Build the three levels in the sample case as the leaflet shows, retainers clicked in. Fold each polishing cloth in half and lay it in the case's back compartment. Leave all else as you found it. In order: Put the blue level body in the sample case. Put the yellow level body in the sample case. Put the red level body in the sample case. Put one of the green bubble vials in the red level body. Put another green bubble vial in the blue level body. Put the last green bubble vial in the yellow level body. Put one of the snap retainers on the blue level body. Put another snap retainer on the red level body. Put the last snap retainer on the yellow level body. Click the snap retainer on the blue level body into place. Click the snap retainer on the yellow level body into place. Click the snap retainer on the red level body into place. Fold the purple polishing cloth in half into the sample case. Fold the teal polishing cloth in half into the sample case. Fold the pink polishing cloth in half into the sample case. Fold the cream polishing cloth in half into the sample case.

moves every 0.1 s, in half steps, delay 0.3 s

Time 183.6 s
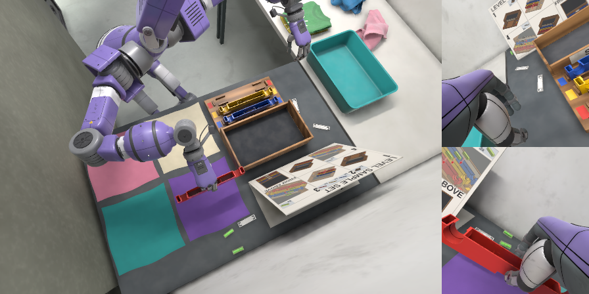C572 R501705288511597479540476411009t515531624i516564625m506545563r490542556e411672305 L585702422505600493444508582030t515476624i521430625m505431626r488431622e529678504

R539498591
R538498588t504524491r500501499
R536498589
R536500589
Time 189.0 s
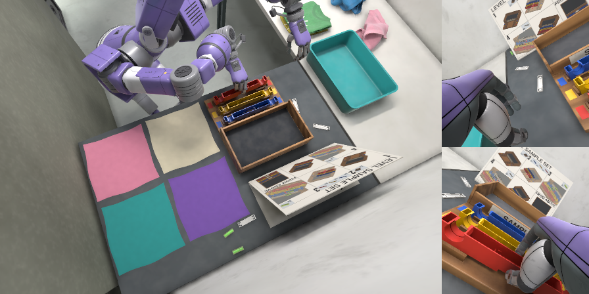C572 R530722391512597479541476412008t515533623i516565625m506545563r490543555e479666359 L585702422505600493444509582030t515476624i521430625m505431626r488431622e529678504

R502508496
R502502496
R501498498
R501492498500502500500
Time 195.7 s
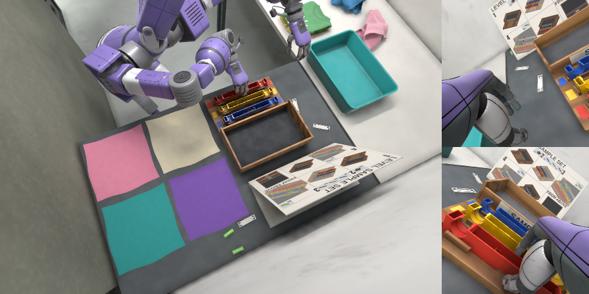C572 R530724390509598485550482415020t516523624i515572625m506543569r490542561e478667355 L585702422505600493444508582030t515476624i521430625m505431626r488431622e529678504

R500494500m500500501r500499502
R500492500
R500486500
R500478500
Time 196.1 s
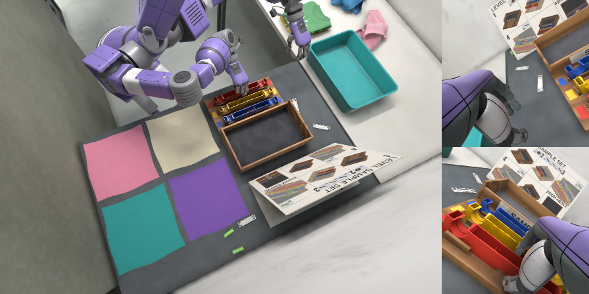C572 R530724390509598485550482415020t516523624i515572625m506544573r490541565e478666355 L585702422505600493444508582030t515476624i521430625m505431626r488431622e529678504

R500468500
R500462500
R500452500
R500450500
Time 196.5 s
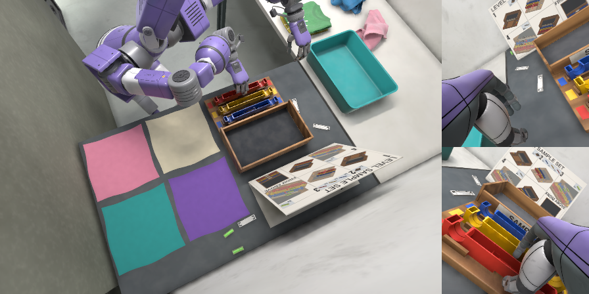C572 R530721390509598485550482415020t516523624i515572625m507543574r490540566e477664355 L585702422505600493444508582030t515476624i521430625m505431626r488431622e529678504

R500468500
hold
R500500500
hold
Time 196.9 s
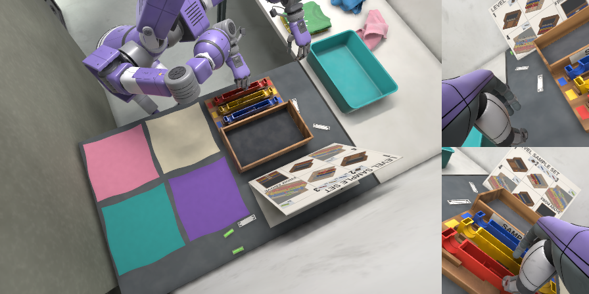C572 R530711390509598485550482415020t516523624i515572625m507543574r490540566e476660355 L585702422505600493444508582030t515476624i521430625m505431626r488431622e529678504

B500500499
B505504493
B513510481
B522516466
B531522452
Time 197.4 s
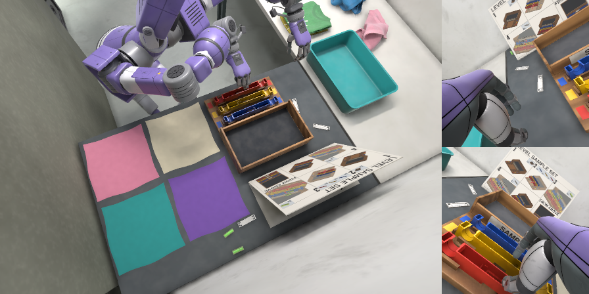C572 R530711390509598485549482415020t516523624i515572625m507543574r490540566e476660354 L585702421505600493444509582030t515476624i521430625m505431626r488431622e530678503

B538527442
L501502498 B543530435
B547533429
B549533427
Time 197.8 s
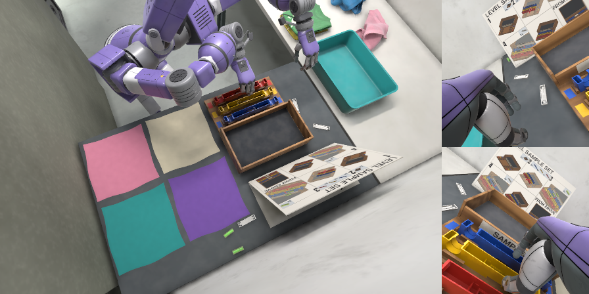C572 R537711378507598484540482410020t516523624i515572625m507543574r490540566e479660347 L595702403504600492453509588030t515476624i521430625m505431626r488431622e552678488

B548532428
B543529435
B538527441
B531522452
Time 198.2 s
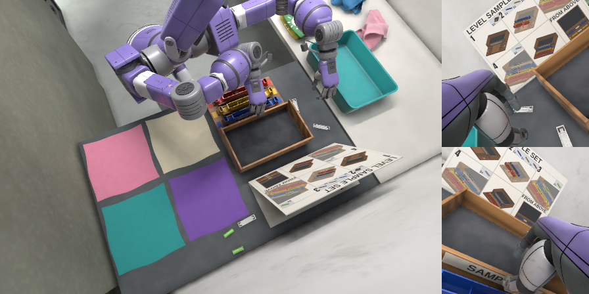C572 R547711353504598483521482404020t516523624i515572625m507543574r490540566e484660334 L608703366502600492472508596030t515476624i521430625m505431626r488431622e583678457

B523517465
B514510479
hold
hold
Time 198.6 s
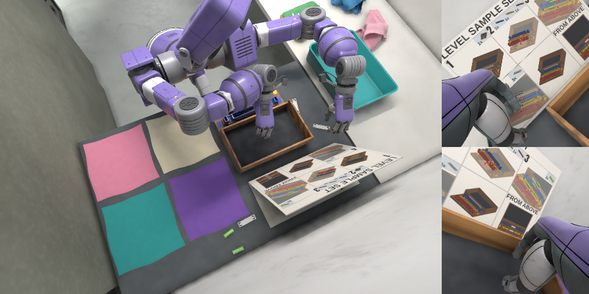C572 R550711332501598482506482402020t516523624i515572625m507543574r490540566e485660324 L613703335501600492487508599030t515476624i521430625m505431626r488431622e601678432

hold
hold
hold
R500500500
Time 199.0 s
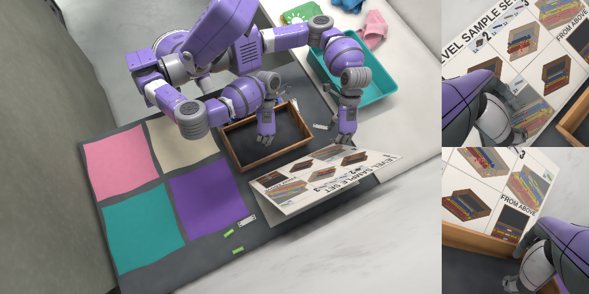C572 R550711329501598482504482402020t516523624i515572625m507543574r490540566e485660324 L613702331501600492490508599030t515476624i521430625m505431626r488431622e603678429

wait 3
Lt500503501i500497501m499502499
Lt500512502i498486502m500514489r500508495
Lt500525501i496473501m501522473r501524480
Lt500531499i494469498m502523456r502530458
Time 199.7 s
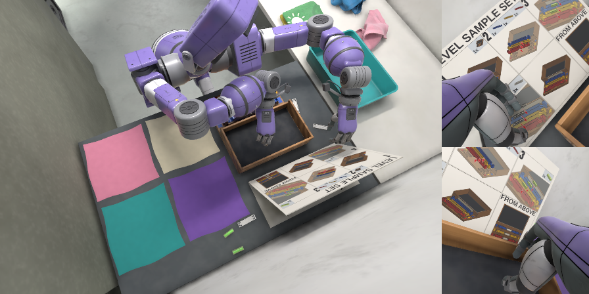C572 R550711329501598482504482402020t516523624i515572625m507543574r490540566e485660324 L613702331501600492490508599030t515476624i521430625m505431626r488431622e603678429

Lt500526497i496478496m502510463r502519456
Lm501502477r501506466
Lm500500491r500500487
Lr501501494
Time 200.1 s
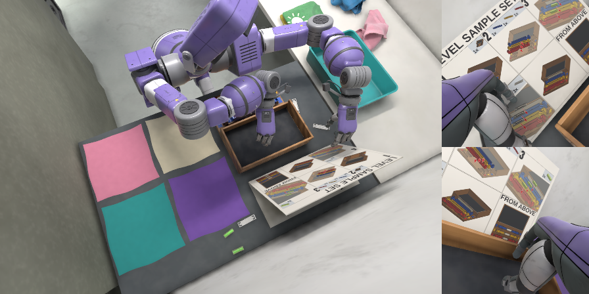C572 R550711329501598482504482402020t516523624i515572625m507543574r490540566e485660324 L613702331501600492489508599060t515503625i517401626m506456590r490459592e603678429

Lr500500496
Lr500499497
hold
hold
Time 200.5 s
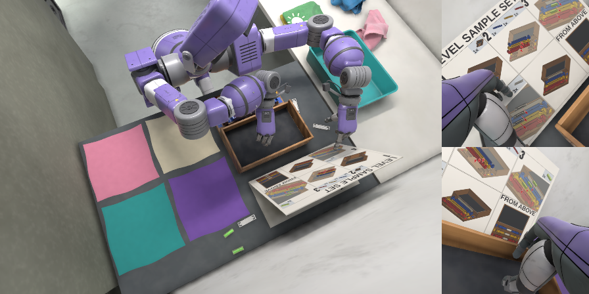C572 R550711329501598482504482402020t516523624i515572625m507543574r490540566e485660324 L613702331501600492490508599072t515512623i516395624m506456575r490461569e603678429

L514502504501496503500t500497501i499509502
L529506508500490504500t500492502i499515502
L546512515502484505500t500488501i500517501
L559514519503480508500t500489501i500513500
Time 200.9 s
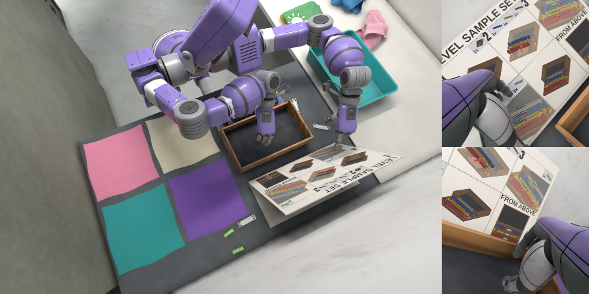C572 R550711329501598482504482402020t516523624i515572625m507543574r490540566e485660324 L614702331500600492489508599071t515512623i515396624m506457574r490460566e603678429

L573516523504478511500t500489500i500505500
L581518524504474511500t500489500i500505500
L581522520504472511500t500493500i500501500
L579524508504472511500t500497500i500508500m500500499r500500499
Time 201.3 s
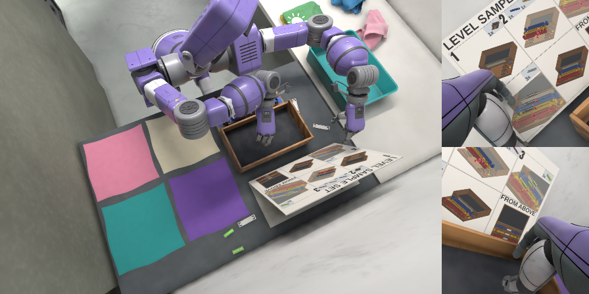C572 R550711329501598482504482402020t516523624i515572625m507543574r490540566e485660324 L625705334495600493475505597049t515499625i515414625m506457574r490460566e603678430

L567530481504476506500i500502500m500500499
L553534453501480503500t500497500m500499500
L540536437500484500500m500500501
L534536430501484498500r500500501
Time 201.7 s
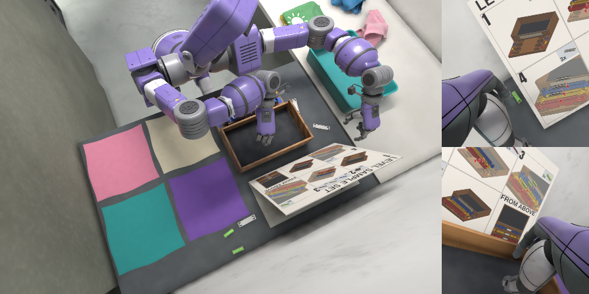C572 R550711329501598482504482402020t516523624i515572625m507543574r490540566e485660324 L641710336489599495457500590039t515492625i515420625m506457574r490460566e603677425

L531536428499486497500t500495500i500507500m500500499r500500499
L524536430499490497500t500499500i500499500m500500499r500500501
L517534440498494499500
L509528447i500496500m500500501r500500501
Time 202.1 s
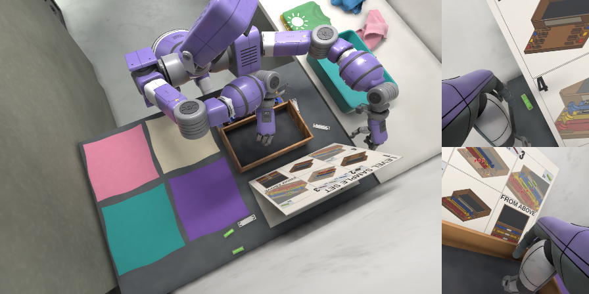C572 R550711329501598482504482402020t516523624i515572625m507543574r490540566e485660324 L648717322489599494448499585036t515489625i515419625m506456575r490460566e603675409

L505520463
L502512475
L501506487501498498500
hold
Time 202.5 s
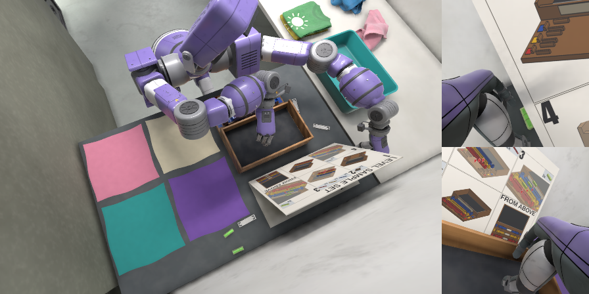C572 R550711329501598482504482402020t516523624i515572625m507543574r490540566e485660324 L651723312489599493445500584036t515488625i515418625m506456574r490460566e600678396

hold
hold
L501504498
L502508496
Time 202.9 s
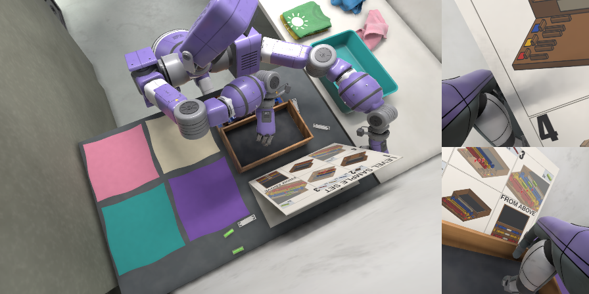C572 R550711329501598482504482402020t516523624i515572625m507543574r490540566e485660324 L651724310490599493445500583037t515489625i515418625m506456575r490460566e600678394

L501512494
L501514494500498500500
L501518494
L502522496500498500500
L499520497
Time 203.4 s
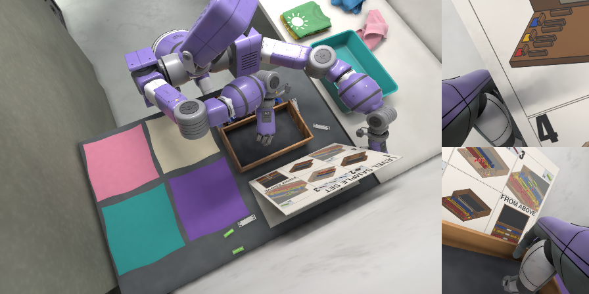C572 R550711329501598482504482402020t516523624i515572625m507543574r490540566e485660324 L651726309490599494444500583037t515489625i515418625m506456575r490460566e599679392

L499516497
L500512500
L500508500
hold
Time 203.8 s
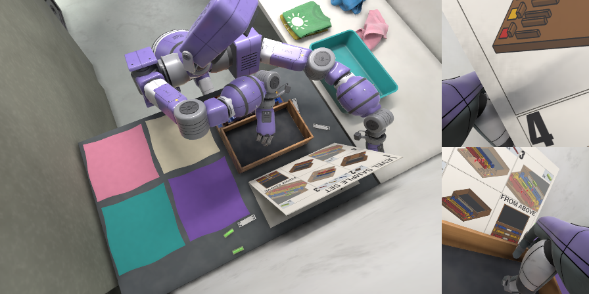C572 R550711329501598482504482402020t516523624i515572625m507543574r490540566e485660324 L651730308490599493444500583037t515489625i515418625m506456575r490460566e599681392

L500502500
hold
hold
Lt500497500i500503500
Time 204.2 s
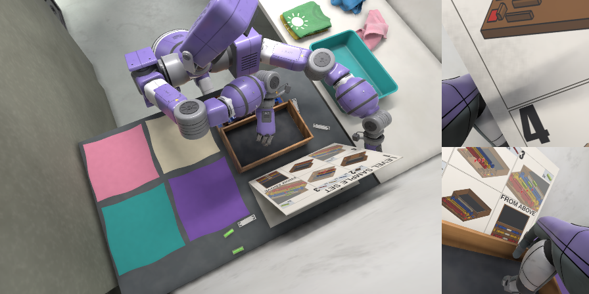C572 R550711329501598482504482402020t516523624i515572625m507543574r490540566e485660324 L651732308490599493443500582037t515489625i515418625m506456575r490460566e600681392

Lt500495500i500505500
Li500505500
Lt500496500i500505500
Lt500496500i500505500
Lt500496500i500505500
Lt500496500i500505500
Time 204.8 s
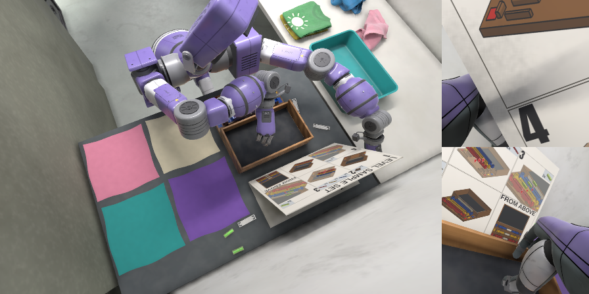C572 R550711329501598482504482402020t516523624i515572625m507543574r490540566e485660324 L651732308490599493443500582029t515484625i515423625m506456575r490460566e600681392

Lt500495500i500505500
Lt500497499i500503499m500500499r500500499
Lt501493499i501507499m500500497r500500498
Lt501488498i502511498r500500497
Li501511498m500500497r500500497
Lt501487498i501512498m500500497r500500497
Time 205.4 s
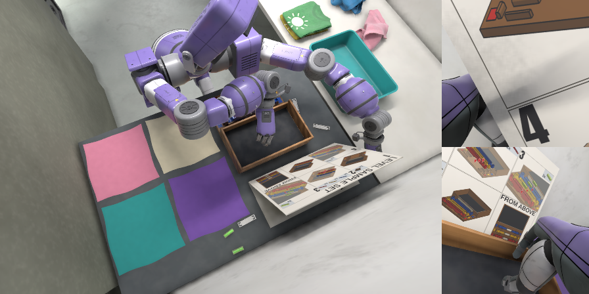C572 R550711329501598482504482402020t516523624i515572625m507543574r490540566e485660324 L651731308490599493443500582024t515481625i515427625m506456574r490460566e600681392

Lm500500497r500500497
Lm500500497r500500497
Lm500500497r500500497
hold
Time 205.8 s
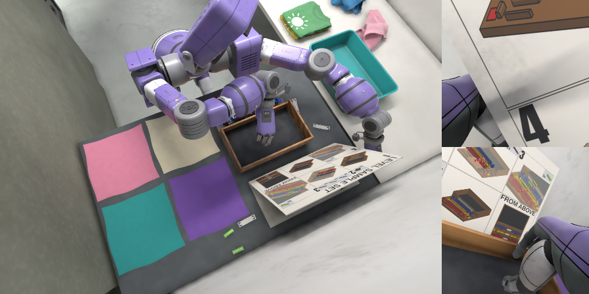C572 R550711329501598482504482402020t516523624i515572625m506543574r490540566e485660324 L651732308490599493443500582023t515480625i515428625m506456570r490460562e600681392

L500498500m500500497r500499497
L501486503
L501472509m500500497
L498460525m500499498r500499499
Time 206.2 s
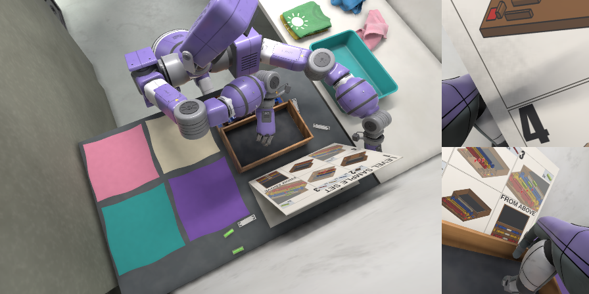C572 R550711329501598482504482402020t516523624i515572625m507543574r490540566e485660324 L651732308490599493443500582023t515480625i515428625m506456567r490460559e600681392

L494452543e515480556
L487448560500504500500e518486575
L482450568500508500500m500500499r500499499e513486586
L471458572501514498500e509490591
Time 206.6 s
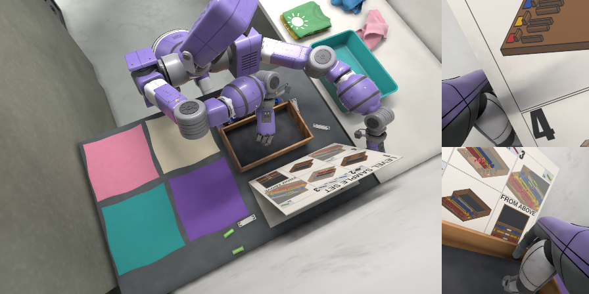C572 R550711329501598482504482402020t516523624i515572625m507543574r490540566e485660324 L651725312490599493443500582023t515480625i515428626m506456564r490458557e601678398

L461464575503520499500e505500589
L456468577503524499500e502510588
L457468575503526499500e499516578
L456470572503526499500
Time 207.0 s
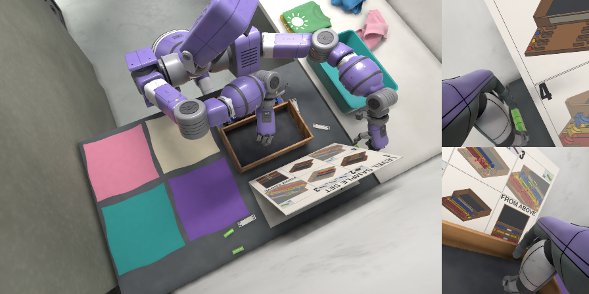C572 R550711329501598482504482402020t516523624i515572625m507543574r490540566e485660324 L648717324491599494448501585023t515480625i515428626m506455563r490457556e603676412

L452474571503528499500
L447482562502532501500
L441488555502536501500
L440492548502538501500
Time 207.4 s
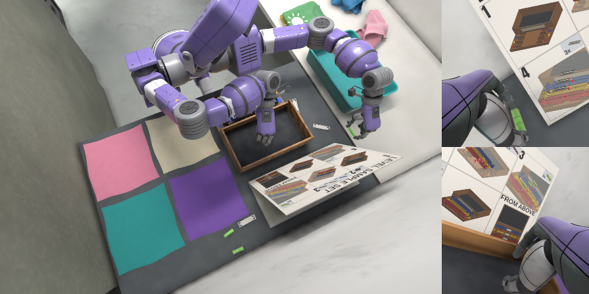C572 R550711329501598482504482402020t516523624i515572625m507543574r490540566e485660324 L639710339492600496463500593023t515480625i515428626m506455563r490457556e603679429

L442492545499536502500
L451494538499530502500
L460494533501524503500
L471496522502518501500
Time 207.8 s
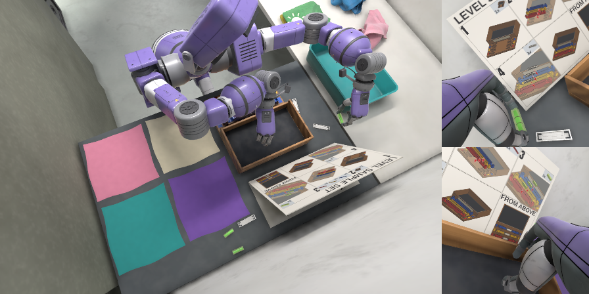C572 R550711329501598482504482402020t516523624i515572625m507543574r490540566e485660324 L626707353492600499489500599023t515480625i515428626m506455563r490457556e601686441

L481498514502512501500
L491500507
hold
hold
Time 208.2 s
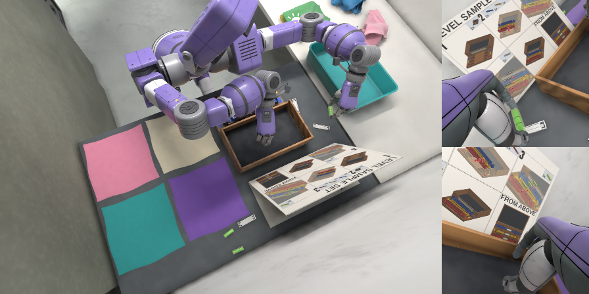C572 R550711329501598482504482402020t516523624i515572625m507543574r490540566e485660324 L618706359492600500505500600023t515480625i515428626m506455563r490457556e600688445

hold
B499497505
B498492513
B496485523
B495479531
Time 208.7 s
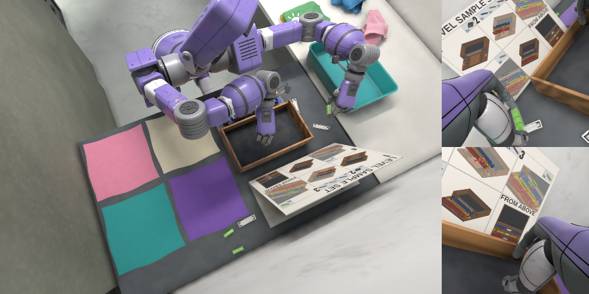C572 R550711329501598482504482402020t516523624i515572625m507543574r490540566e485660324 L617706359491600501506500600023t515480625i515428626m506455563r490457556e600688445

B494474539
B494470546
B493466553
B493463557
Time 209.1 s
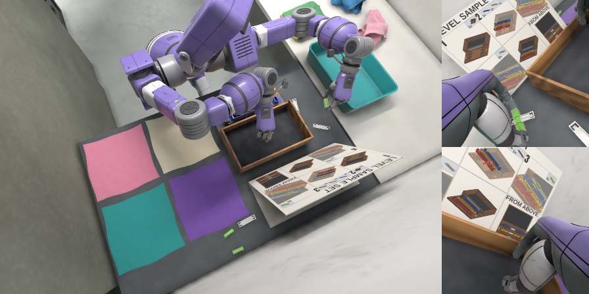C572 R550711334502598482510482402020t516523624i515572625m507543574r490540566e485660324 L615706368491600500499500600023t515480625i515428626m506455563r490457556e593688451

B493462558
B493462558
B492462558
B493465554
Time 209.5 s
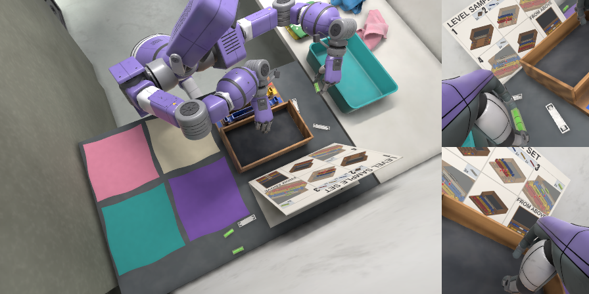C572 R548710344505598483527482405020t516523624i515572625m507543574r490540566e486660323 L606706389492600499482500598023t515480625i515428626m506455563r490457556e569688468

B493468550
B494471545
B495475538
B496481529
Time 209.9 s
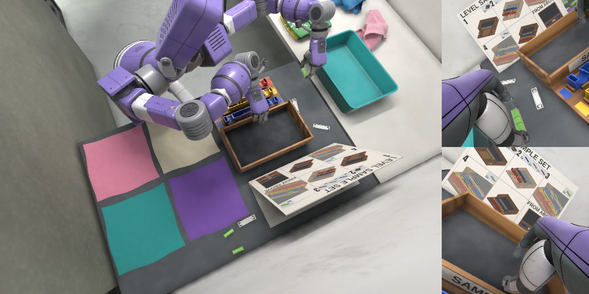C572 R545711353507598484542482411020t516523624i515572625m507543574r490540566e487660323 L595706407492600497466500594023t515480625i515428626m506455563r490457556e546688479

B497487520
B498493511
hold
hold
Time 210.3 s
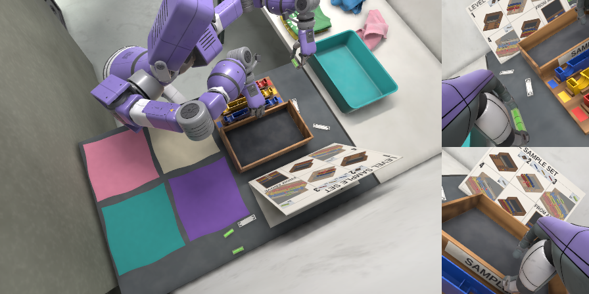C572 R542711358509598485549482415020t516523624i515572625m507543574r490540566e488660323 L588706416492600497459500591023t515480625i515428626m506455563r490457556e534688483

hold
R501500498
R503498493505500498500
R509496484512502497500e489498476
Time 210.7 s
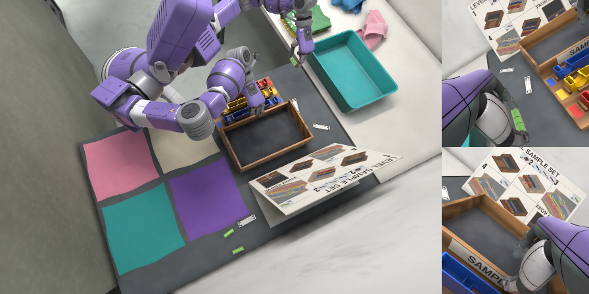C572 R542711358509598485550482415020t516523624i515572625m507543574r490540566e488660323 L587706417492600497458500591023t515480625i515428626m506455563r490457556e531688484

R515494476520504493500e478488465
R519490465529506488500e469488450
R522482455535506485500e459490434
R525474447544506480500e447490425
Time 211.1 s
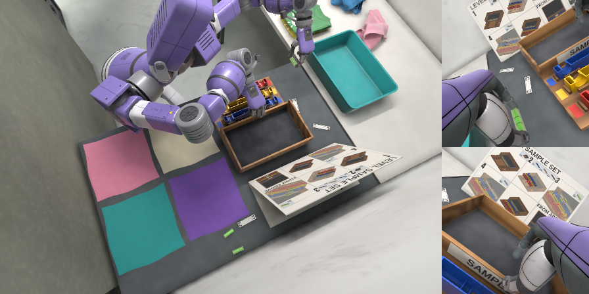C572 R544710356511599492549488413020t516523624i515572625m507543574r490540566e486659318 L587706417492600497458500591023t515480625i515428626m506455563r490457556e531688484

R525464441550508476500e436490420
R521456435553508473500e426494418
R517442429555510467500e411498414
R511430424558510462500e400500418
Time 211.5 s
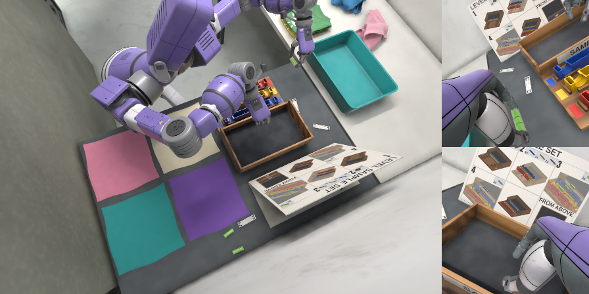C572 R549705347525595520544508411020t516523624i515572625m507543574r490540566e475657304 L587706417492600497458500591023t515480625i515428626m506455563r490457556e531688484

R503418423559510458500e395508425
R494408417558510455500e390516431
R484406417554510456500e391516444
R475404417550510454500e393520454
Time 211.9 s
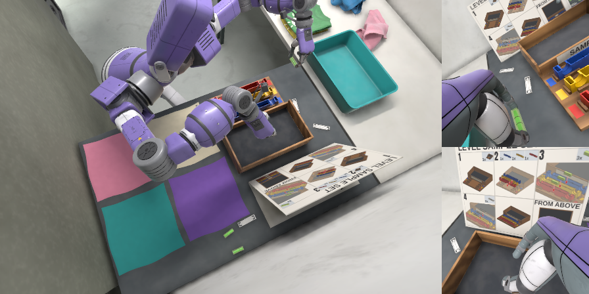C572 R553690333550570552543532416020t516523624i515571625m507543574r490540566e456657287 L587706417492600497458500591023t515480625i515428626m506455563r490457556e531688484

R465406420546510454500e398526463
R460412422540510456500e407526473
R459424432534508462500e423524482
R462434442527506468500e436522488
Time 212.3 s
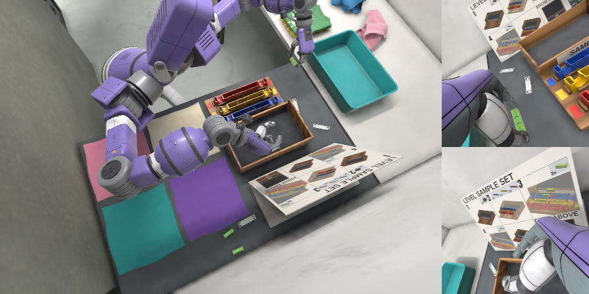C572 R549669316570527566551546427020t516523624i515571625m506543574r490540566e434661278 L587706417492600496458500591023t515480625i515428626m506455563r490457556e531688484

R465450455519504476500e453518493
R474468469513502484500e467512497
R487482484507502490500
hold
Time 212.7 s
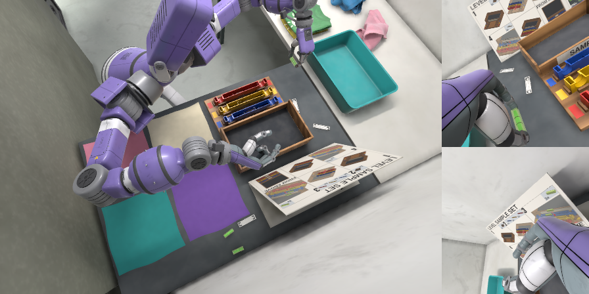C572 R542655305576499565557547433020t516523624i515571625m507543574r490540566e422665275 L587706417492600497458500591023t515480625i515428626m506455563r490457556e531688484

R500500500
hold
hold
R500500500
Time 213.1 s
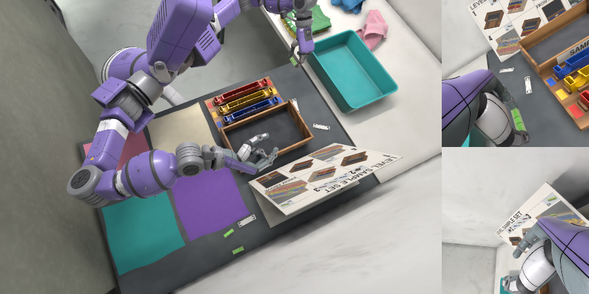C572 R539651302577492564560547435020t516523624i515571625m507543574r490540566e417666275 L587706417492600497458500591023t515480625i515428626m506455563r490457556e531688484

R501498503504498500500
R499494508510496498500
R498490514515492496500
R496482520522490494500e500500500
R497476523529488493500e502498501
R494468524537486490500
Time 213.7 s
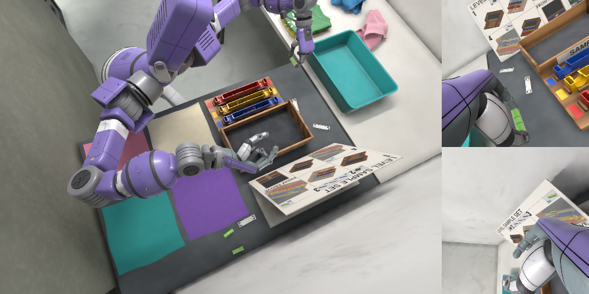C572 R539650303574487565562549439020t516523624i515571625m506543574r490540566e418667274 L587706417492600497458500591023t515480625i515428626m506455563r490457556e531688484

R493462521543486486500e501506498
R489452515553486483500e496504498
R489444506557488483500e503504499
R491444492564490484500e503510497
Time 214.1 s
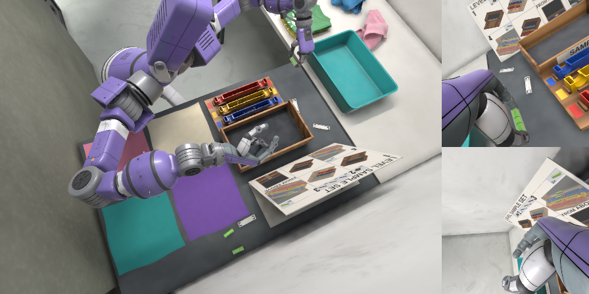C572 R538644307568469566569557455020t516523624i515571625m507543574r490540566e418668274 L587706417492600497458500591023t515480625i515428626m506455563r490457556e531688484

R491444475569494482500e502508496
R490448457573498481500e499508497
R492456438579504484500e499508497
R495472420581510489500e502512496
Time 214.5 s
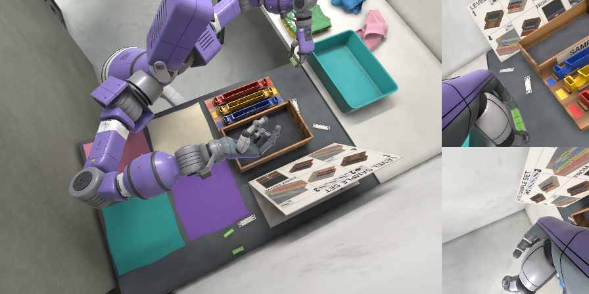C572 R535631307558436551579560486020t516523624i515571625m507543574r490540566e418669274 L587706417492600497458500591023t515480625i515428626m506455563r490457556e531688484

R498490408581514494500e502512496
R499512397583518499500e501508498
R500536393584522503500e501508498
R498558399581526509500e499508497 Lt500488497
